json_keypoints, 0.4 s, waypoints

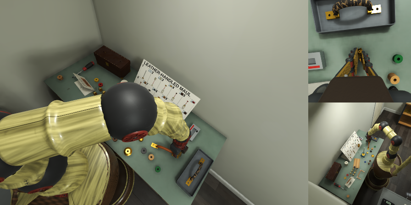R 237 -484 26, -13 -20 -97, -83 56 0, 12. Base. Camera 54 -276 886, 50 0 -87, 20 -97 12
{"arm": {"points": [252.6, -460.4, 142.5, 249.9, -492.9, 25.9, 223.4, -475.2, 26.0]}, "base": [0.0, 0.0, 0.000]}

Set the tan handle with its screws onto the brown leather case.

{"arm": {"points": [252.5, -460.6, 145.3, 252.5, -495.0, 28.7, 220.8, -473.8, 28.7]}}
